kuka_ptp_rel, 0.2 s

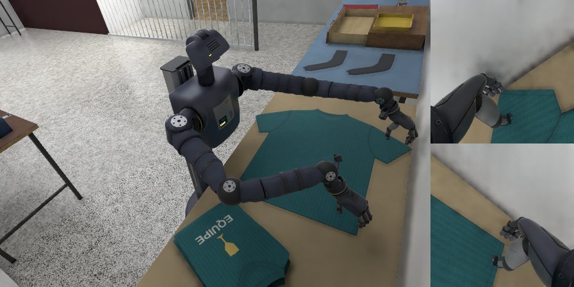R joints 76 22 -75 69 50 -66 43, 709 -94 57, 0 0 -100, 99 12 0, 50, tips 15 15 124, 21 80 125, 4 79 125, -12 80 122, -28 82 109. L joints 71 32 -49 44 50 -61 12, 760 382 57, 0 0 -100, -99 -11 0, 56, tips 15 -12 124, 21 -82 125, 4 -82 125, -12 -83 122, -27 -84 109. Torso joints 603. Base. Camera 751 -745 942, -52 54 -66, 79 59 -15

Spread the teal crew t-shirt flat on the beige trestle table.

R: PTP_REL {A1 -0.33, A2 0.19, A3 -0.02, A4 -0.07, A5 -0.12, A6 0.38, A7 -0.12}
R: GRIP(50.0)
L: PTP_REL {A1 0.08, A2 -0.38, A3 0.05, A4 -1.07, A5 0.08, A6 0.52, A7 -0.59}
L: GRIP(55.9)
